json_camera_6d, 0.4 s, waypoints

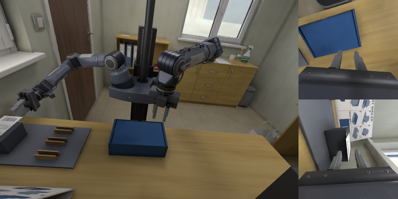R -616 63 652, 1 60 -80, 13 -79 -60, 35. L 41 70 572, -13 84 53, 94 27 -19, 32. Base. Camera 560, 12 -84 -53
{"right": {"position": [-0.616, 0.063, 0.652], "rotation": [0.992, 0.097, 0.084, 0.128, -0.791, -0.599], "gripper": 0.035}, "left": {"position": [0.041, 0.070, 0.572], "rotation": [0.305, -0.475, 0.825, 0.944, 0.268, -0.195], "gripper": 0.032}, "base": [0.000, 0.000, 0.000]}

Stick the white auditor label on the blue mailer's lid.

{"right": {"position": [-0.616, 0.074, 0.638], "rotation": [0.992, 0.095, 0.082, 0.125, -0.793, -0.596], "gripper": 0.035}, "left": {"position": [0.042, 0.070, 0.572], "rotation": [0.305, -0.476, 0.825, 0.944, 0.268, -0.195], "gripper": 0.032}, "base": [0.000, 0.000, 0.000]}
